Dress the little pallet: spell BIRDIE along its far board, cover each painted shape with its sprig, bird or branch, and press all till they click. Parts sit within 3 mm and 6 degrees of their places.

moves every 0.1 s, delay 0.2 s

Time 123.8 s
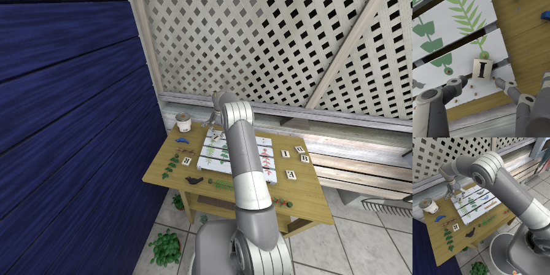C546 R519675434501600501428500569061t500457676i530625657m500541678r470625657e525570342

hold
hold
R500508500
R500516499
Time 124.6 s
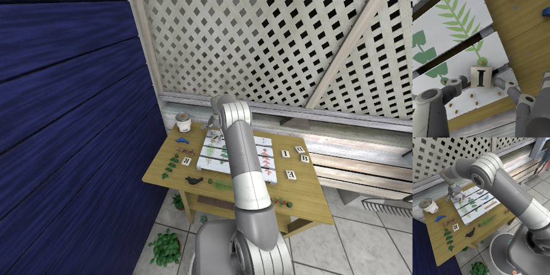C546 R519683434500600500428500570060t500458676i530625657m500541678r470625657e525573344

R500504500t500502500i500501500r500501500
Rt500501500m500498500
Rt500506499i500497503m500491498r500497503
Rt500510498i500493506m500486497r500493506
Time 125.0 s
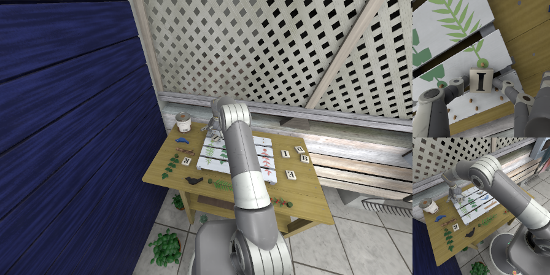C546 R519685434500600500429500570049t500462676i530626656m500535678r470626656e524574345

R500499500t500510498i500490508m500485496r500490508
R500497500t500511498i500491507r500491507
R500491500i500492506m500485496r500492506
R500486500i500492505r500492505
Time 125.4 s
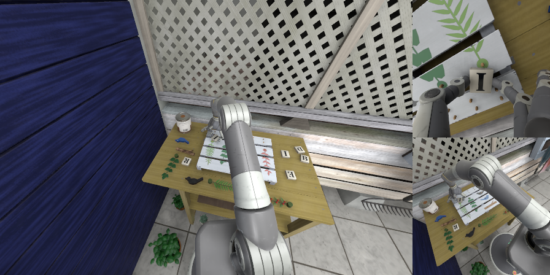C546 R519684434500600500429500570045t500464676i530615665m500533678r470615665e524574344

R500482500i500492505r500492505
R501480500i500492505r500492505
R500487500i500492505r500492505
R500496500i500492505r500492505
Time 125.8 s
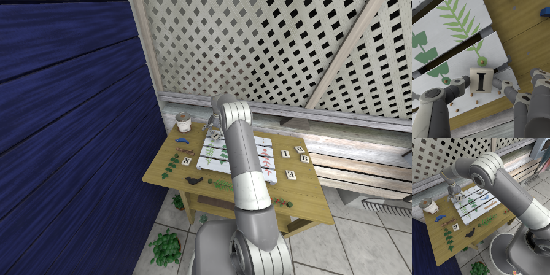C546 R519677434500600500429500570045t500465676i530607670m500533678r470607670e525570343

hold
hold
R508501504500493500500
R517503510500484500500
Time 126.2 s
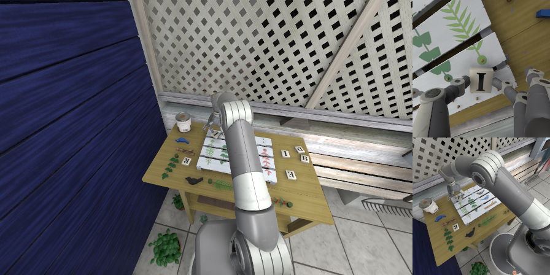C546 R519676434500600500428500569045t500465676i530599675m500533678r470599675e525570343

R529505518500474500500
R535505524500467500500
R531505520500472500500
R521504513500482500500
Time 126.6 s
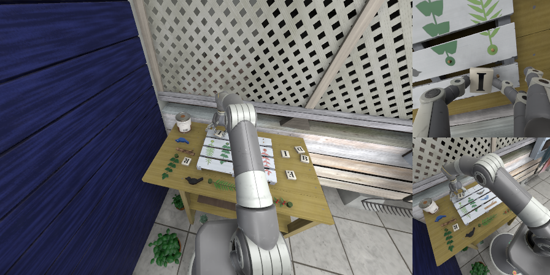C546 R530678441500600500408500539045t500465676i530599675m500533678r470599675e533578348

R509501506501491500500
hold
R500499500
hold
